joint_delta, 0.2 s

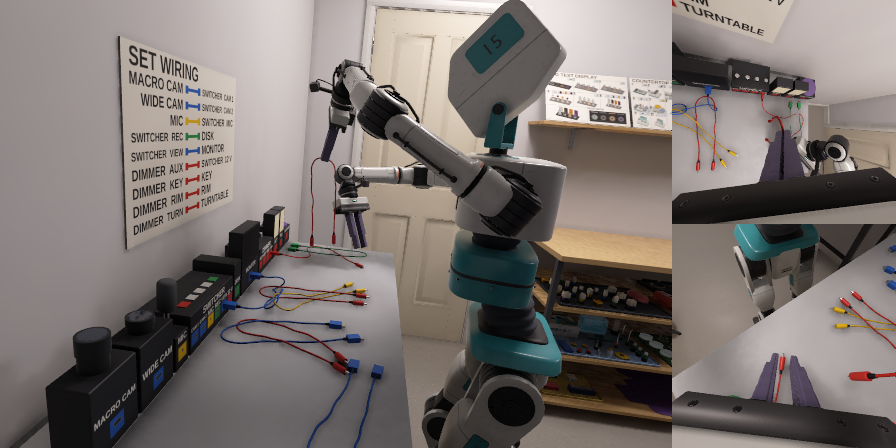R joints 83 45 -86 77 112 -99 -111, 442 -234 82, -40 28 -87, 57 82 0, 21. L joints 120 2 -85 59 106 -83 86, 547 -93 380, 32 -33 -89, 33 -84 43, 2. Torso joints 374. Base. Camera 146 1069 468, 28 -93 -23, -95 -31 9

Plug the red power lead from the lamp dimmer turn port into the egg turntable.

L500500500500500500499498 B500500500
